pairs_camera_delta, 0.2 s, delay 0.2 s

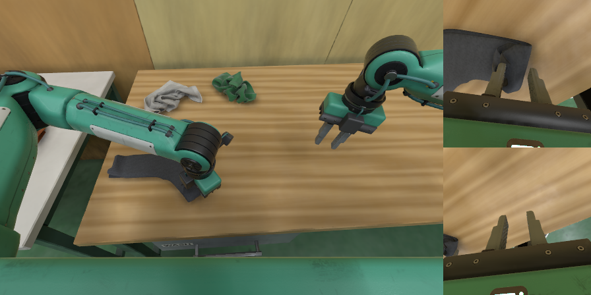R 268 -16 495, -8 61 79, 95 30 -13, 30. L -61 106 541, -9 52 85, 61 71 -36, 36. Base. Head 0 52. Camera 1332, 0 -61 -79

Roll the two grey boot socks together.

L: position x=+0 y=+7 z=+9 | base forward=+0 left=+0 turn_left=+0.0 | head pan=-0.1 tilt=+0.0
